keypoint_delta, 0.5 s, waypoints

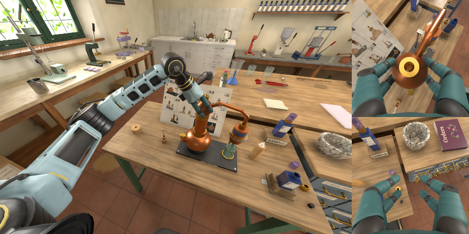R 625 360 149, 33 82 46, 81 0 -58, 39, tips 19 -28 131, 19 28 131, -19 28 131, -19 -28 131. L 117 297 400, 57 81 11, 18 1 -98, 54, tips 19 34 130, 19 -36 131, -19 -36 131, -19 34 131. Base. Head 16 41. Camera 588, 0 66 75, 100 0 0

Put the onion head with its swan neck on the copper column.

R500500500496500503503500497t500500500i500500500m500500500r500500500 L500502500502499489499499510t499509500i500492500m500492500r500509500 B500500500 E500500
